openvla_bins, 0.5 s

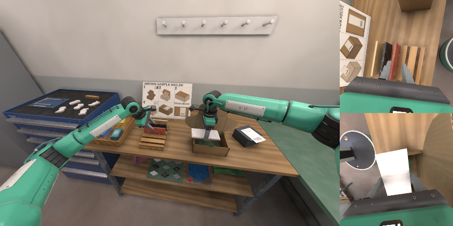R 199 114 640, -1 86 50, 14 -50 86, 75. L -110 76 704, 39 54 75, -14 83 -53, 30. Base. Camera 593, 0 -83 -56

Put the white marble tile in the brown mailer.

158 133 147 139 128 127 149 104 122 156 59 121 135 70 128 128 128
